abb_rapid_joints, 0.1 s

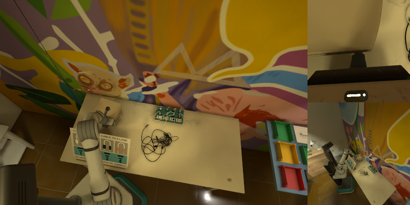R joints -51 43 108 -38 29 -120, 448 374 832, 29 -11 -95, 38 -90 23, 0. Torso joints 511. Base. Camera 173 -166 2194, 41 26 -87, 62 -78 6
MoveAbsJ [-51.0,42.8,108.0,-38.1,28.9,-120.0], vmax, fine, tool0;
g_MoveTo 0.0;
Set_torso [510.7];
Set_base [0.0,0.0,0.0];

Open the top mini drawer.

MoveAbsJ [-48.6,37.2,113.6,-38.6,24.6,-120.8], vmax, fine, tool0;
Set_base [0.1,0.0,0.0];
